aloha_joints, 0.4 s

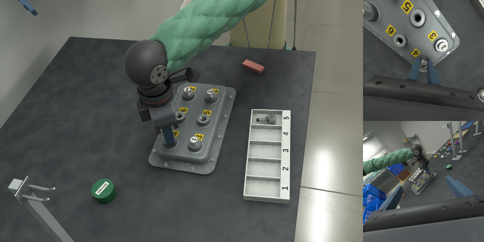R joints 18 24 2 103 -96 71 -34, 814 -272 285, 47 84 -27, 80 -54 -27, 110. L joints 68 12 -80 48 -110 79 161, 997 70 66, -1 0 -100, 81 58 0, 19. Torso joints 835. Camera 1468 388 718, -58 -34 -74, -35 92 -15
[1.184, 0.218, -1.393, 0.834, -1.915, 1.382, 2.810, 0.17, 0.309, 0.415, 0.031, 1.801, -1.682, 1.235, -0.588, 1.00, 0.835]

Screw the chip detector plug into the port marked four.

[1.205, 0.219, -1.447, 0.830, -1.869, 1.361, 1.969, 0.00, 0.310, 0.415, 0.031, 1.800, -1.682, 1.234, -0.589, 1.00, 0.835]
